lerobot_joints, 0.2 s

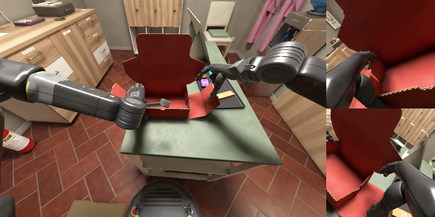R joints 101 63 -77 119 76 -57 45, 518 -173 143, 10 27 -96, 93 33 18, 91, tips 15 -6 125, 23 99 125, 6 99 125, -10 40 66, -22 39 59. L joints 119 30 -117 129 37 -87 122, 507 92 58, 35 -2 -94, -92 -19 -34, 96, tips 15 26 114, 21 -120 116, 4 -121 116, -12 -121 113, -29 -117 92. Torso joints 170. Base. Head 0 41. Camera 166 -1 443, 62 0 -78, 1 -100 0
{"right_j1.pos": 101.4, "right_j2.pos": 63.2, "right_j3.pos": -77.4, "right_j4.pos": 118.9, "right_j5.pos": 75.7, "right_j6.pos": -56.8, "right_j7.pos": 44.6, "right_grip.pos": 94, "right_thumb_x.pos": 14.5, "right_thumb_y.pos": -6.2, "right_thumb_z.pos": 124.7, "right_index_x.pos": 23.5, "right_index_y.pos": 99.4, "right_index_z.pos": 125.5, "right_middle_x.pos": 6.3, "right_middle_y.pos": 99.4, "right_middle_z.pos": 125.5, "right_ring_x.pos": -9.7, "right_ring_y.pos": 40.1, "right_ring_z.pos": 66.5, "right_little_x.pos": -21.6, "right_little_y.pos": 38.6, "right_little_z.pos": 59.4, "left_j1.pos": 118.7, "left_j2.pos": 29.7, "left_j3.pos": -116.5, "left_j4.pos": 128.7, "left_j5.pos": 36.8, "left_j6.pos": -86.9, "left_j7.pos": 121.5, "left_grip.pos": 100, "left_thumb_x.pos": 15.2, "left_thumb_y.pos": 26.3, "left_thumb_z.pos": 114.5, "left_index_x.pos": 20.7, "left_index_y.pos": -120.2, "left_index_z.pos": 115.6, "left_middle_x.pos": 4.3, "left_middle_y.pos": -120.6, "left_middle_z.pos": 116.4, "left_ring_x.pos": -12.4, "left_ring_y.pos": -120.9, "left_ring_z.pos": 112.7, "left_little_x.pos": -28.5, "left_little_y.pos": -117.2, "left_little_z.pos": 92.2, "t1.pos": 169.7, "forward.pos": 0.0, "left.pos": 0.0, "turn_left.pos": 0.0, "pan.pos": 0.3, "tilt.pos": 41.0}

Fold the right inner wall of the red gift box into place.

{"right_j1.pos": 100.5, "right_j2.pos": 67.2, "right_j3.pos": -75.9, "right_j4.pos": 116.4, "right_j5.pos": 85.9, "right_j6.pos": -53.1, "right_j7.pos": 24.7, "right_grip.pos": 94, "right_thumb_x.pos": 14.6, "right_thumb_y.pos": -6.1, "right_thumb_z.pos": 124.7, "right_index_x.pos": 23.4, "right_index_y.pos": 99.3, "right_index_z.pos": 125.5, "right_middle_x.pos": 6.3, "right_middle_y.pos": 99.1, "right_middle_z.pos": 125.4, "right_ring_x.pos": -9.7, "right_ring_y.pos": 39.5, "right_ring_z.pos": 66.0, "right_little_x.pos": -21.4, "right_little_y.pos": 38.6, "right_little_z.pos": 59.3, "left_j1.pos": 118.4, "left_j2.pos": 30.1, "left_j3.pos": -116.5, "left_j4.pos": 128.2, "left_j5.pos": 37.9, "left_j6.pos": -85.6, "left_j7.pos": 121.0, "left_grip.pos": 100, "left_thumb_x.pos": 14.8, "left_thumb_y.pos": 26.3, "left_thumb_z.pos": 115.0, "left_index_x.pos": 20.7, "left_index_y.pos": -120.1, "left_index_z.pos": 115.6, "left_middle_x.pos": 3.4, "left_middle_y.pos": -109.2, "left_middle_z.pos": 120.3, "left_ring_x.pos": -12.3, "left_ring_y.pos": -120.8, "left_ring_z.pos": 112.4, "left_little_x.pos": -28.5, "left_little_y.pos": -117.6, "left_little_z.pos": 92.5, "t1.pos": 169.3, "forward.pos": 0.1, "left.pos": 0.0, "turn_left.pos": 0.0, "pan.pos": 0.2, "tilt.pos": 41.1}
